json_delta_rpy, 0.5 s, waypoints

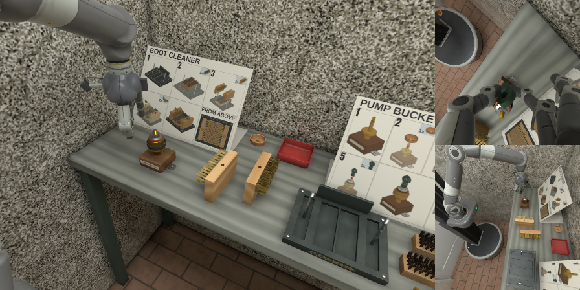R 584 286 134, 0 0 -100, 78 62 0, 14, tips 0 -23 174, 30 95 176, 0 15 177, -30 95 176. Base. Camera 106 -239 586, 72 35 -60, 47 -88 6

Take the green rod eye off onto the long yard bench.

{"arm": {"position": {"x": -14.5, "y": 24.3, "z": -57.0}, "rotation": {"roll": 0.1, "pitch": -0.1, "yaw": -29.6}, "grip": 0.00, "thumb": {"thumb_x": 0.0, "thumb_y": 19.6, "thumb_z": -8.0}, "index": {"index_x": 0.0, "index_y": 0.1, "index_z": -0.1}, "middle": {"middle_x": 0.0, "middle_y": -35.7, "middle_z": -19.2}, "ring": {"ring_x": 0.0, "ring_y": 0.1, "ring_z": -0.1}}}
